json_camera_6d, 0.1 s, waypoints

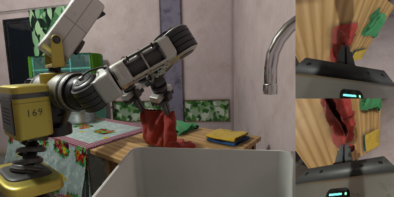R 89 61 1099, 28 80 53, 58 -58 57, 3. L -30 54 1210, 45 81 37, 58 -58 57, 3. Base. Camera 400, -5 -99 -12
{"right": {"position": [0.089, 0.061, 1.099], "rotation": [-0.763, -0.147, 0.630, 0.581, -0.584, 0.567], "gripper": 0.003}, "left": {"position": [-0.030, 0.054, 1.210], "rotation": [-0.679, 0.048, 0.732, 0.577, -0.583, 0.573], "gripper": 0.003}, "base": [0.000, 0.000, 0.000]}

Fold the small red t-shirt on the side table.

{"right": {"position": [0.075, 0.084, 1.086], "rotation": [-0.759, -0.151, 0.633, 0.598, -0.546, 0.587], "gripper": 0.001}, "left": {"position": [-0.044, 0.076, 1.197], "rotation": [-0.682, 0.046, 0.730, 0.592, -0.551, 0.588], "gripper": 0.000}, "base": [-0.001, 0.000, 0.000]}
